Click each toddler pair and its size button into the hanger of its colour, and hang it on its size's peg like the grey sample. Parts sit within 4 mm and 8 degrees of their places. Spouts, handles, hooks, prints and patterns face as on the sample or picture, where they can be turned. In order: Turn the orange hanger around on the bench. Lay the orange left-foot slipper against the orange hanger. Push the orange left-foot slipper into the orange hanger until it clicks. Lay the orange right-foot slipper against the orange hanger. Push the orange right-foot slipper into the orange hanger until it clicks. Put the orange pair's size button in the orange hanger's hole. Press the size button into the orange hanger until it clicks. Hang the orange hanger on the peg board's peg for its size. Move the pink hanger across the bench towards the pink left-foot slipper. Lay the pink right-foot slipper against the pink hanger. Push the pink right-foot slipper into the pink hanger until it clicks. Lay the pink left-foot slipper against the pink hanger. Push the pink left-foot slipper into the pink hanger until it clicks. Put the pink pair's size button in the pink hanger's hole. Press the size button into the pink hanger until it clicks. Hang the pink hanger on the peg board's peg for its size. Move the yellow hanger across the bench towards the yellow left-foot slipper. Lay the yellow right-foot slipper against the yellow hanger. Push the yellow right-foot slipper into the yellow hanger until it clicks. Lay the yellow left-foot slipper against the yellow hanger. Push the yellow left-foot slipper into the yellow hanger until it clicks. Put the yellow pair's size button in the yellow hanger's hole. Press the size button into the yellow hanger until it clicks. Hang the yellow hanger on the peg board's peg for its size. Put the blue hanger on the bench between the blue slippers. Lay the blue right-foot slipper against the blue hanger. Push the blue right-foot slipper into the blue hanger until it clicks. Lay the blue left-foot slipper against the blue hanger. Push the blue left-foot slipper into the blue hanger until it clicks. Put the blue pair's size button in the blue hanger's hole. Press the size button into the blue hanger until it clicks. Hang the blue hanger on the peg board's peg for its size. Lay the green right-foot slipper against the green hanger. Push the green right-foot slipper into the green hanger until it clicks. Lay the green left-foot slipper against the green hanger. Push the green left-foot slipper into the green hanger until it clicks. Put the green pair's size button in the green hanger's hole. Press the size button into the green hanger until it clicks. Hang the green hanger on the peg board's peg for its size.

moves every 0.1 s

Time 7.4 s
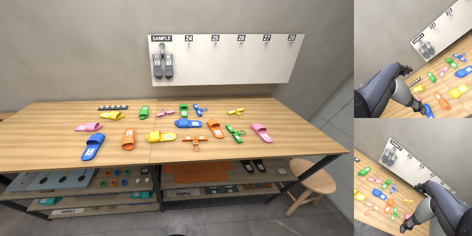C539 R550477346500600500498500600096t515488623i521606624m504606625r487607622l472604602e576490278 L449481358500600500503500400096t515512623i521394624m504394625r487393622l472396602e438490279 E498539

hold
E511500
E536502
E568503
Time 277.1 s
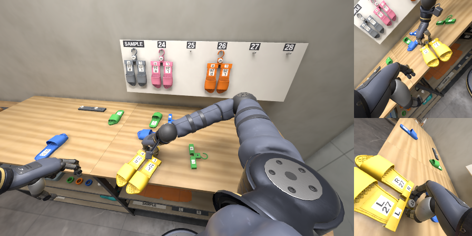C540 R468632336502600504413500548026t515524625i524565626m506566626r490540567l479539560e565564344 L409602288500600500462500408061t515491624i524416625m506415625r490460566l478461560e370562192 E462540

Rt503530490i498486495m499485494r500500497
Rt504536486i497482494m499483493r500500497l501500497
R500498500m500483492r500500497
R500490500r500500497l501501497
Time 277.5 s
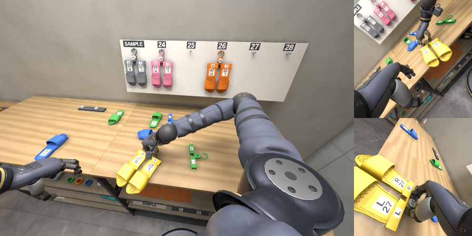C540 R468632336502600503413500548022t515527624i523564625m506564625r490540563l479539557e565564344 L409602288500600500462500408061t515491624i524416625m506415625r490460566l478461560e370562192 E462540

R500479500r500500497
R500467499r500500497l500500498
R503458501501499500500r500500497l500500498e508479499
R513452506504499499500e518476495 Le500501500
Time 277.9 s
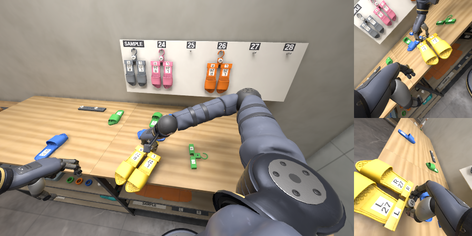C540 R469619336502600504412500548022t515527624i523564625m507564625r490540560l479540554e567558343 L409602287500600500462500408061t515491624i524416625m506415625r490460566l478461560e370562192 E462540

R526453512506498499500r500501498l500501498e531479488
R538461519508497499500
R546469524510497498500
R549474525511497498500t504535485r499501499l500501499
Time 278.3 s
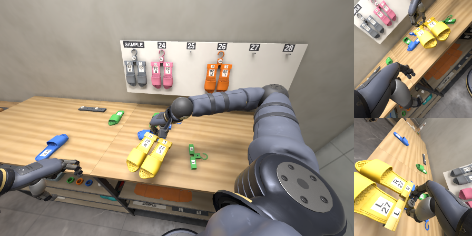C540 R484602344504598517411496545022t515527624i523564625m507564625r490541558l479541552e584553335 L409603288500600500462500408061t515491624i524416625m506415625r490460566l478461560e370562192 E462540

R548474525512496498500
R548474525513496497500
R548474525514496496500m498483493r500501499l500500499e539511461
R549475526514496496500e534513459
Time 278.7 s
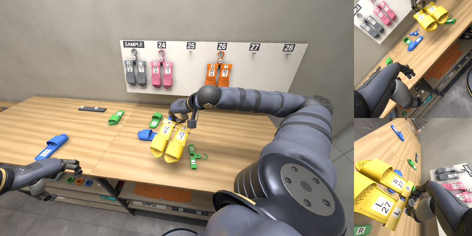C540 R505590356506593536408491538022t515527624i524564626m507564625r490542557l478542551e604555319 L409603288500600500462500408061t515491624i524416625m506415625r490460566l478461560e370562192 E462540

R549475526515496496500e530514459
R548474526515496496500e526513461
R548475525515496496500e519514464
R549475525516496495500
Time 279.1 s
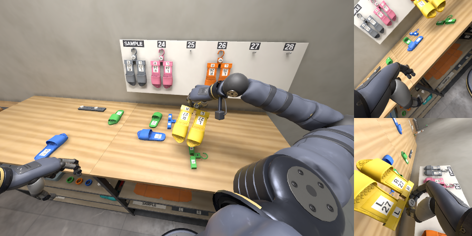C540 R526578368508582556405489530022t515527624i523564626m507564625r490542556l478542551e615560302 L409602288500600500462500408061t515491624i524416625m506415625r490460566l478461560e370562192 E462540

R548476525516496495500
R549476525515497494500
R549476526515497494500e506511479
R548476526515497494500e505512482
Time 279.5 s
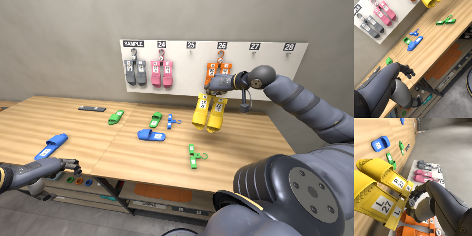C540 R548567380511566574403490522022t515527624i523564626m507564625r490542556l478542551e620565289 L409602288500600500462500408061t515491624i524416625m506415625r490460566l478461560e370562192 E462540

R548475526515497495500e502509488
R549475526515498494500e501507492
R549475526515498494500e500507496
R549476526514498494500e498506503
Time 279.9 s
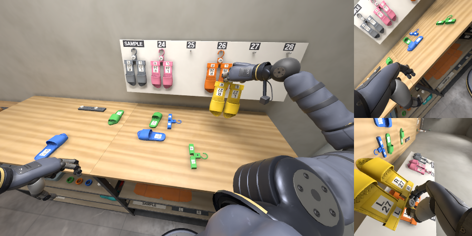C540 R569556392512547587402494517022t515528624i523564626m507564625r490542556l478542551e620569285 L409602288500600500462500408061t515491624i524416625m506415625r490460566l478461560e370562192 E462540

R548475526513498495500e497505508
R547475526512499495500e496502512
R546477525510499495500e495499516
R540480522508499496500
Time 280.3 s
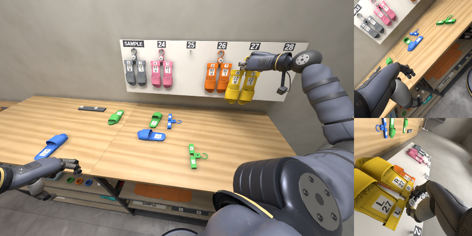C540 R590545403512531594401498514022t515528624i523564626m507564625r490542556l478542551e618570290 L409602288500600500462500408061t515491624i524416625m506415625r490460566l478461560e370562192 E462540

R532483518507500497500
R523487513505500498500
R515491508503500498500
R507496503
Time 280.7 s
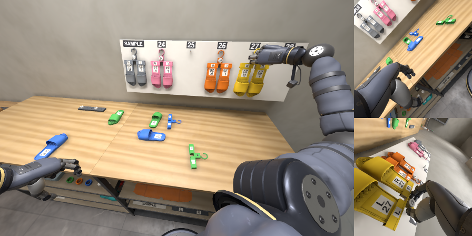C540 R601539409512523597401500513022t515528624i523564626m507564625r490542556l478542551e617568296 L409602287500600500462500408061t515491624i524416625m506415625r490460566l478461560e370562192 E462540

Rt503534486i498482493r500501499
R500500499500501500500
hold
hold
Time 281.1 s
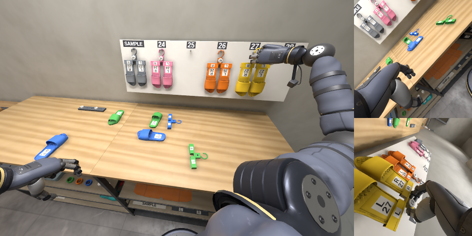C540 R602539410513523597401500513022t515527624i524564625m507564625r490543556l478542551e617568296 L409602287500600500462500408061t515491624i524416625m506415625r490460566l478461560e370562192 E462540

R500501508499500501500
R501503516497500501500
R502505521
R502506521498500500500
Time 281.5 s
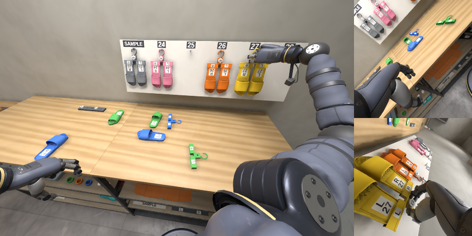C540 R603540415513525596401500513022t515527624i524564625m507564625r490543556l478542551e615565300 L409602288500600500462500408061t515491624i524416625m506415625r490460566l478461560e370562192 E462540

R502505518
R501505513
R501505507
R500505503
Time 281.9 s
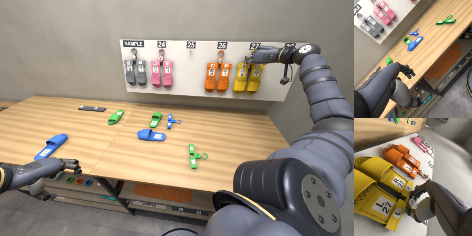C540 R603543421513526596401500513022t515527624i524564625m507564625r490543556l478542551e613563304 L409602287500600500462500408061t515491624i524416625m506415625r490460566l478461560e370562192 E462540

R500504500
hold
hold
hold
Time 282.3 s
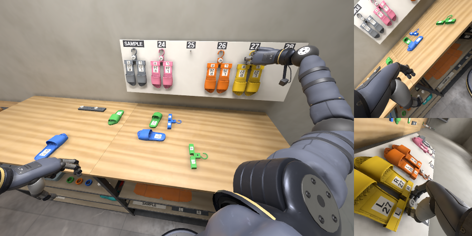C540 R603544422513526596401500513022t514527624i524564625m507564625r490543556l478542551e613563304 L409602288500600500462500408061t515491624i524416625m506415625r490460566l478461560e370562192 E462540

R500500500501500501500
R500500500501500502500
hold
hold
Rt502518495i498491498m499491497
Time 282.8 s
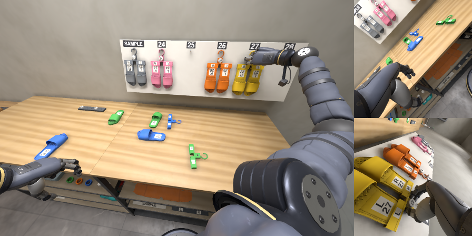C540 R603544422512526596401498513022t514527624i524564625m507564625r490543556l478542551e614563304 L409602287500600500462500408061t515491624i524416625m506415625r490460566l478461560e370562192 E462540

R500500500t501500500i500499500m500499500
Rt500499500i500501500m500501500
Rt500498500i500502500m500503500
R500500500t500498500i500504500m500504500
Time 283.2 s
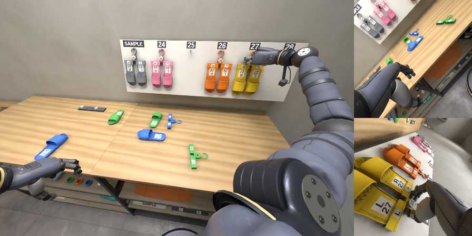C540 R603544422512526596401498513027t515525625i524566626m507566626r490543556l478542551e614563304 L409602288500600500462500408061t515491624i524416625m506415625r490460566l478461560e370562192 E462540

Rt500494499i500508499m500508499r500499502l500499501
Rt500493500i500508500m500508500r500498506l501498505
Rt500495500m500505500r500499504l500499504
Rt500498500i499502500r500497504l501498504
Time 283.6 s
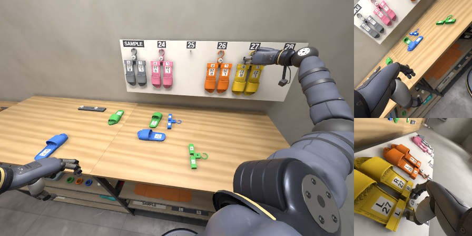C540 R603544422512526596401498513042t515518624i524574626m507575626r490541560l478540554e614563304 L409602288500600500462500408061t515491624i524416625m506415625r490460566l478461560e370562192 E462540

R499497494r500499505l501499504
R498493485t500501500l501499504
R496488474500500501500r500501503
R493485466499500502500r500500502
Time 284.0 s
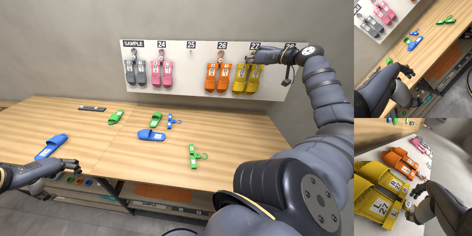C540 R602541416512526596401497513041t515519624i523575625m507575626r490540565l479539559e615565300 L409602287500600500462500408061t515491624i524416625m506415625r490460566l478461560e370562192 E462540

R479498470495502506500r500500501e507511480
R463517480491504512500
R454529490488505515500
R451535495487506517500
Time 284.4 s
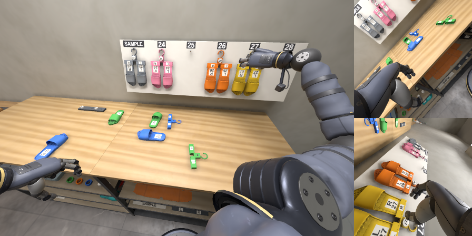C540 R589547406513538591403485520041t515519624i523575625m507575626r490540566l479539559e618568292 L409602288500600500462500408061t515491624i524416625m506415625r490460566l478461560e370562192 E462540

R451536497486508519500
R452536497484509519500e500493503
R452535497484511519500e498492509
R452534498483513519500e496493514
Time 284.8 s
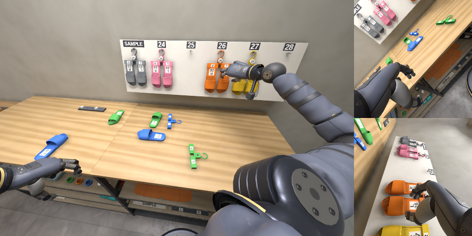C540 R567563405511561579414466538041t515519624i523575625m507575626r490540566l479539559e619565292 L409602288500600500462500408061t515491624i524416625m506415625r490460566l478461560e370562192 E462540

R452534498483514519500e493493520
R454534498483515518500e489494526
R454535498482517516500
R453534498481519515500
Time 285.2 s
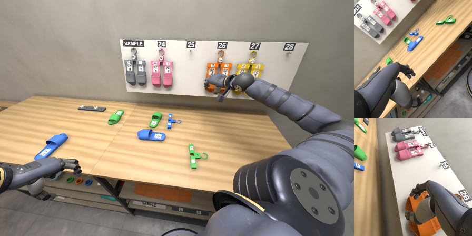C540 R549577403508579561433459562041t515519624i523575625m507575626r490540566l479539559e614561303 L409602288500600500462500408061t515491624i524416625m506415625r490460566l478461560e370561192 E462540

R451536498482520514500
R451537499482520513500
R452536499482519511500
R452536498482519509500
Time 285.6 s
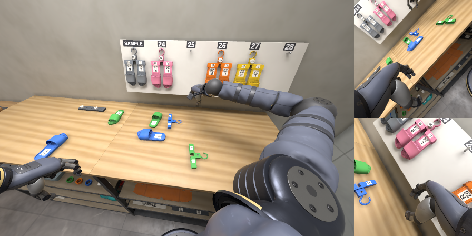C540 R526595401504595532465472590041t515519624i523575625m507575626r490540566l479539559e601554322 L409602288500600500462500408061t515491624i524416625m506415625r490460566l478461560e370561192 E462540

R452537498484519507500e452486541
R452537498485518505500e447489538
R456533498487515504500e448492531
R462529498490512503500e455497523
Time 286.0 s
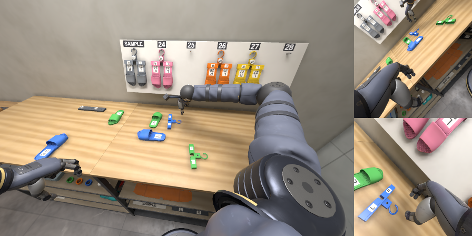C540 R507610400502599510489490599041t515519624i523575625m507575626r490540566l479539559e579550338 L409602287500600500462500408061t515491624i524416625m506415625r490460566l478461560e370562192 E462540

R471521499493508502500e467503515
R480515498495505501500e475502510
R490509499497503501500e487503505
R496502500e494500502
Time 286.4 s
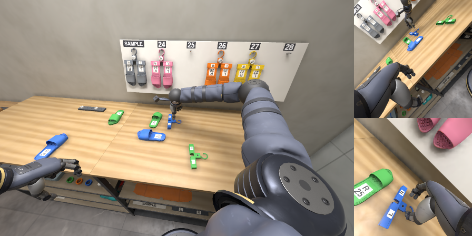C540 R496619399500600500501500600041t515519624i523575625m507575626r490540566l479539559e568551343 L409602287500600500462500408061t515491624i524416625m506415625r490460566l478461560e370562192 E462540

Re500500500
hold
hold
R500502500
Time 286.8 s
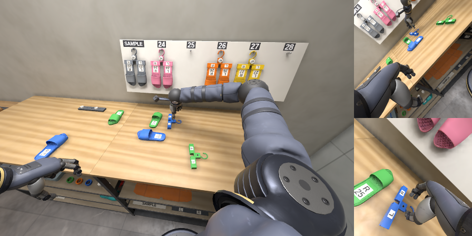C540 R495619399500600500501500600041t515519624i523575625m507575626r490540566l479539559e568551343 L409602288500600500462500408061t515491624i524416625m506415625r490460566l478461560e370562192 E462540

R500509500
R500517500
R501523500
R501523500
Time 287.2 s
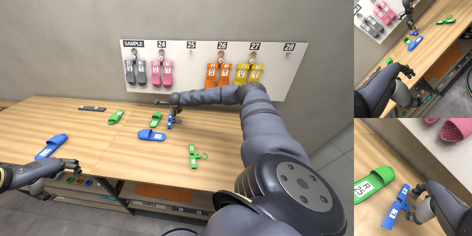C540 R495624399500600500501500600041t515519624i523575625m507575626r490540566l479539559e567553343 L409602288500600500462500408061t515491624i524416625m506415625r490460566l478461560e370562192 E462540

R500518500
R500512500
R500506500
hold
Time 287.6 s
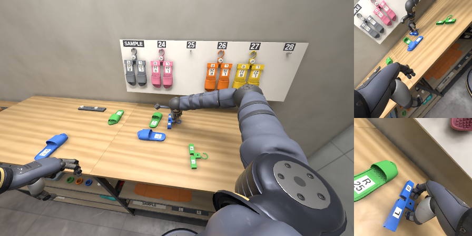C540 R495631399500600500501500600041t515519624i523575625m507575626r490540566l479539559e566556344 L409602287500600500462500408061t515491624i524416625m506415625r490460566l478461560e370562192 E462540

hold
Rt500504500i500496500m500495500
R500501500t500505500i500495500
Ri500495500m500494500
Rt500504500i500495500m500495500
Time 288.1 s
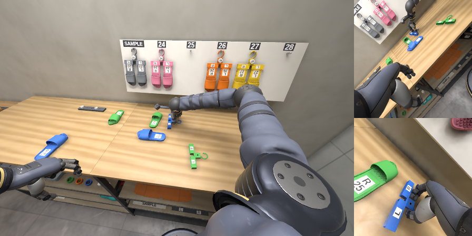C540 R495632399500600500501500600032t515523624i523570625m507570625r490540566l479539559e566556344 L409602288500600500462500408061t515491624i524416625m506415625r490460566l478461560e370562192 E462540

Rt500504500i500495500m500495500
Rt500504500i500495500m500495500
Rt500505500i500495500m500495500
R500499500t500502500i500499500m500499500
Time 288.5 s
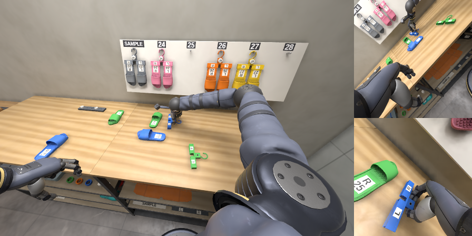C540 R495632399500600500501500600026t515525625i524565626m507565626r490540566l479539559e566556344 L409602288500600500462500408061t515491624i524416625m506415625r490460566l478461560e370562192 E462540

R500491500t501507498i500498499m500498498r500500499
R501481500t501511497i499496498m499496498r500500497l500501498
R502468499501497500500t501512497i499495498m499495498l501500497e508486497
R505461495500492500500i499494498m499494498r500500497l501501497
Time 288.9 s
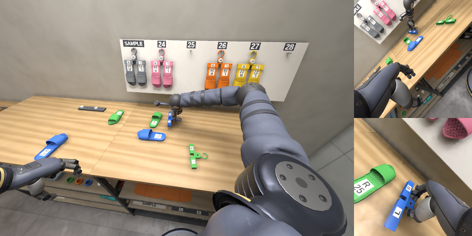C540 R496624399500600500500500600024t515526624i523565625m506565625r490540563l479539557e568553343 L409602287500600500462500408061t515491624i524416625m506415625r490460566l478461560e370562192 E462540

R520467481500483500500m500494498r500500497l501501497
R536478467500475500500r500500497
R545485461500468500500r500500497l500500498
R546488459499464500500r500500497l500500498
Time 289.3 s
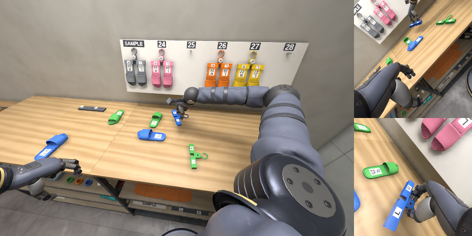C540 R509613387500600500466500594024t515526624i523565625m506565625r490540560l479540554e591552331 L409602288500600500462500408061t515491624i524416625m506415625r490460566l478461560e370562192 E462540

R542491461499463500500
R538492464500463500500
R537493466500463500500r499501498l500501499
R539495466499463500500e527516458
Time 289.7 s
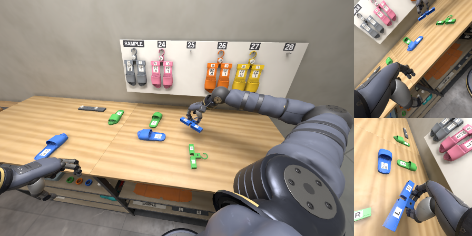C540 R526609371501600501422500562024t515526624i523565625m506565625r490540558l479540552e610558310 L409602288500600500462500408061t515491624i524416625m506415625r490460566l478461560e370562192 E462540

R540499465499463500500e520517463
R540502464499461500500r500502499l500501499e516516466
R541505463499461500500e512513470
R542508462499461500500e509511474
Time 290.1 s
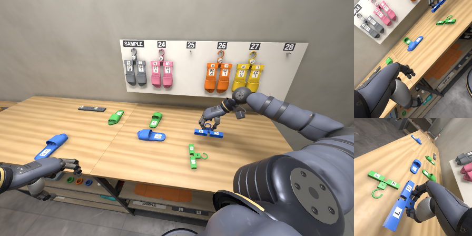C540 R541609357501600501402500517024t515526624i523565625m506565625r490542556l478542551e617565295 L409602288500600500462500408061t515491624i524416625m506415625r490460566l478461560e370562192 E462540

R544510460499461500500e507509476
R545510459498463500500e506507477
R542510463498469499500e505505479
R536509468499475499500
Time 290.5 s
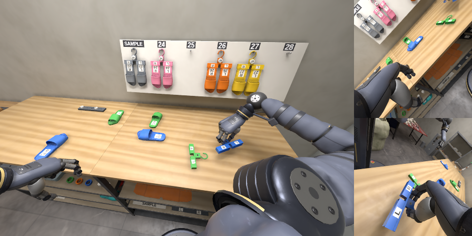C540 R562614338500600501409500459024t515526624i523565625m506565625r490542556l478542551e620569284 L409602287500600500462500408061t515491624i524416625m506415625r490460566l478461560e370562192 E462540

R528507475499482499500
R520504483499488499500
R511502490499494499500
R504501496
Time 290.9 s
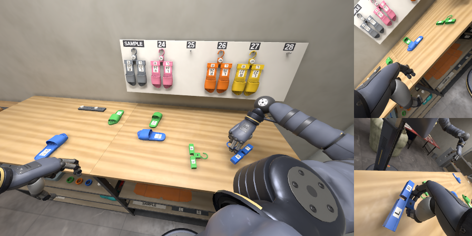C540 R570616331500600501418500442024t515526624i523565625m506565625r490542556l478542551e622569278 L409602288500600500462500408061t515491624i524416625m506415625r490460566l478461560e370562192 E462540

hold
hold
hold
B500500504
Rt500512497 B500500513
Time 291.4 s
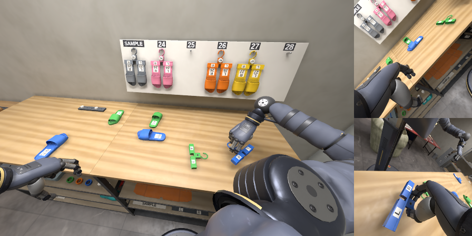C540 R571616330500600500419500442024t515526624i523565625m506565625r490542556l478542551e622569278 L409602288500600500462500408061t515491624i524416625m506415625r490460566l478461560e370562192 E462540

R500500500 B500500525
R499500500 L499500499 B500500536
B500500546
R499499500500499500500 L499500499 B500500555
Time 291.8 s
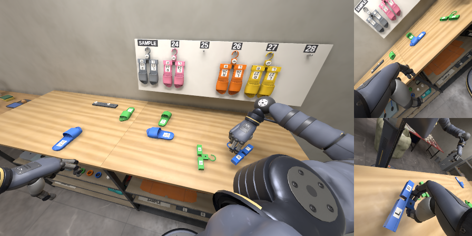C540 R571616330500600500419500442024t514526624i523565625m506565625r490542556l478542551e622569278 L409602287500600500462500408061t515491624i524416625m506415625r490460566l478461560e370562192 E462540

B500500563
R499500500 B500500569
R499500500 L499500499 B500500573
B500500576
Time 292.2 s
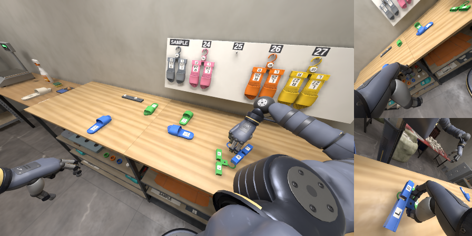C540 R570616330500600500419500441024t514526624i523565625m506565625r490542556l478542551e622569278 L409602287500600500462500408061t515491624i524416625m506415625r490460566l478461560e370561192 E462540

B500500578
B500500578
B500500575
B500500571
